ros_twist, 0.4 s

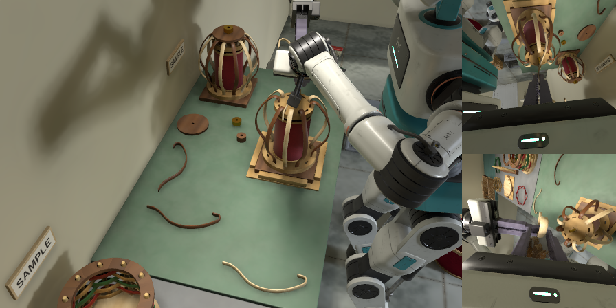R 375 37 348, -5 71 -71, 0 -71 -71, 39. L 369 64 330, 0 -71 -71, 100 -5 5, 4. Base. Camera 412 1019 958, 10 -73 -68, -99 -13 -1

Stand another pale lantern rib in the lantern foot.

right_twist: {linear: {x: 0.000, y: 0.000, z: 0.000}, angular: {x: 0.00, y: 0.00, z: 0.00}}
right_gripper: {position: 0.000}
left_twist: {linear: {x: 0.000, y: 0.000, z: 0.000}, angular: {x: 0.00, y: 0.00, z: 0.00}}
left_gripper: {position: 0.024}
cmd_vel: {linear: {x: 0.000, y: 0.000}, angular: {z: 0.000}}
